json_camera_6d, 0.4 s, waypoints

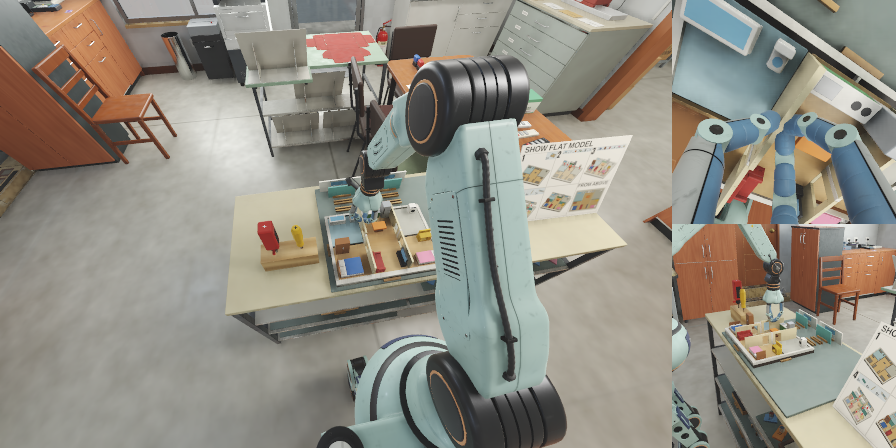R 98 -20 832, -3 56 83, 98 -14 12, 1, tips 0 -12 146, 4 4 145, -6 4 145. Base. Camera 774, 0 -56 -83
{"arm": {"position": [0.098, -0.020, 0.832], "rotation": [-0.183, -0.815, 0.550, 0.983, -0.137, 0.123], "gripper": 0.001, "thumb": [0.000, -0.012, 0.146], "index": [0.004, 0.004, 0.145], "middle": [-0.006, 0.004, 0.145]}, "base": [0.000, 0.000, 0.000]}

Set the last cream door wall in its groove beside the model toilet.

{"arm": {"position": [0.098, -0.014, 0.839], "rotation": [-0.182, -0.820, 0.543, 0.983, -0.138, 0.122], "gripper": 0.016, "thumb": [0.000, 0.008, 0.134], "index": [-0.017, -0.011, 0.127], "middle": [0.016, -0.009, 0.127]}, "base": [0.000, 0.000, 0.000]}
